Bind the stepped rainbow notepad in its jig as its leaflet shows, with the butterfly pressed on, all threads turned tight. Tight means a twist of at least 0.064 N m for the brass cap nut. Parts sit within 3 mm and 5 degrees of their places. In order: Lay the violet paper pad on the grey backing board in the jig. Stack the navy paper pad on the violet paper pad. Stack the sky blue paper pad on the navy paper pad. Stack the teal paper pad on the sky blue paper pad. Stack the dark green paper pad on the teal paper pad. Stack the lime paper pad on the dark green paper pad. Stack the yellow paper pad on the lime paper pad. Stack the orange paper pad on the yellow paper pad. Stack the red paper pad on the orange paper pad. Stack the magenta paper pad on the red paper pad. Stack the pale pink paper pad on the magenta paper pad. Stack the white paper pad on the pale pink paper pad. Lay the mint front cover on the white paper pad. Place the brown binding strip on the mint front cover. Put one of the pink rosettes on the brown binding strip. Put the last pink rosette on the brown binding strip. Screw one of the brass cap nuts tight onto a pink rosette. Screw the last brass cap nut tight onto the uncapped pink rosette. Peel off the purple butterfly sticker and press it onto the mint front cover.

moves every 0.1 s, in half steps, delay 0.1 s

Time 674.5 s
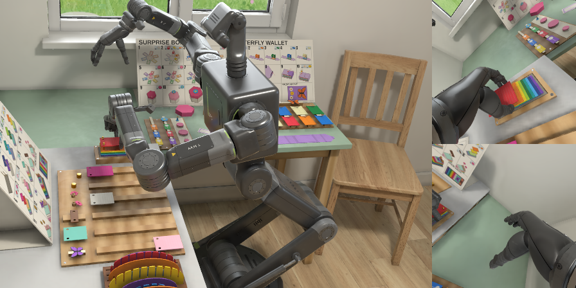C530 R423703736500600500406500467096t515488623i521606624m504606625r487607622l472604602e495690793 L441752678499600501526501403052t515487624i524420626m506420625r490457555l478458551e478720584

L501498498
hold
hold
L501506498
L502514501
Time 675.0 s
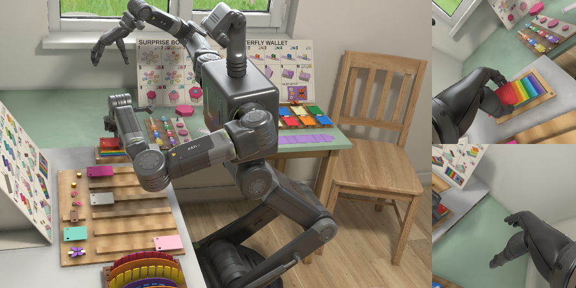C530 R423703736500600500406500467096t515488623i521606624m504606625r487607622l472604602e495690793 L441752678499600501526501403052t515487624i524420626m506420625r490457555l478458551e478720584

L502516501
L502514501t501479497i499510499m500511498
Lt500493500i500504500m500504500
Lt500501500i500499500m500499500
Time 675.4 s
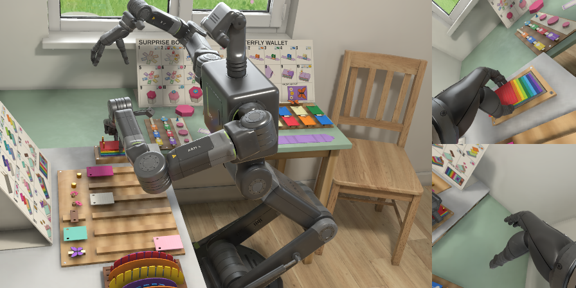C530 R423703736500600500406500467096t515488623i521606624m504606625r487607622l472604602e495690793 L441756678499600501526501403053t515488625i524420626m506420626r490457555l478458551e479722585

Lt500501500m500499500
Lt500501500i500498500m500498500
Lt500501500i500497500m500498500
Lt500506500i500494500m500494500r500501501l500501501
Li500494500m500493500r500501502
